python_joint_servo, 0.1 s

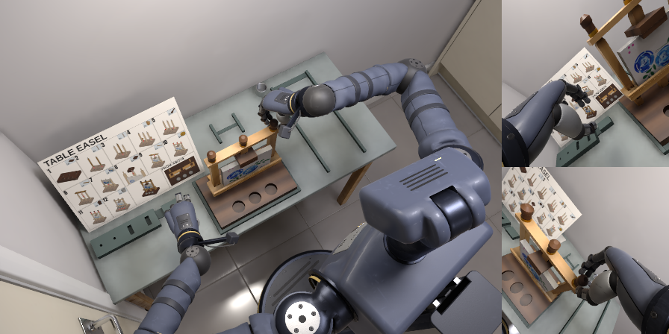R joints 66 39 -61 126 48 -95 62, 485 -105 338, -1 0 -100, 99 17 -1, 23, tips 14 25 124, 24 62 125, 6 64 125, -10 43 56, -22 42 51. L joints 79 70 -116 127 -9 -37 92, 485 212 207, 35 -14 -93, -86 35 -37, 38, tips 15 -20 124, 23 -73 126, 6 -73 125, -10 -41 66, -22 -40 59. Torso joints 766. Base. Camera 105 339 1405, 28 -27 -92, -67 -74 1
right.servo_j([1.153, 0.689, -1.071, 2.192, 0.837, -1.667, 1.090])
right.gripper.move(0.023)
right.move_thumb(0.014, 0.025, 0.124)
right.move_index(0.024, 0.062, 0.125)
right.move_middle(0.006, 0.064, 0.125)
right.move_ring(-0.010, 0.043, 0.056)
right.move_little(-0.022, 0.042, 0.051)
left.servo_j([1.379, 1.219, -2.026, 2.211, -0.150, -0.649, 1.610])
left.gripper.move(0.038)
left.move_thumb(0.015, -0.020, 0.124)
left.move_index(0.023, -0.073, 0.126)
left.move_middle(0.006, -0.073, 0.125)
left.move_ring(-0.010, -0.041, 0.066)
left.move_little(-0.022, -0.040, 0.059)
torso.move(0.766)
base.move(0.000, 0.000, 0.000)

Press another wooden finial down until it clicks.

right.gripper.move(0.032)
right.move_thumb(0.015, 0.023, 0.124)
right.move_index(0.024, 0.069, 0.125)
right.move_middle(0.006, 0.070, 0.125)
right.move_ring(-0.010, 0.042, 0.058)
right.move_little(-0.022, 0.040, 0.055)
left.gripper.move(0.039)
left.move_ring(-0.010, -0.041, 0.065)
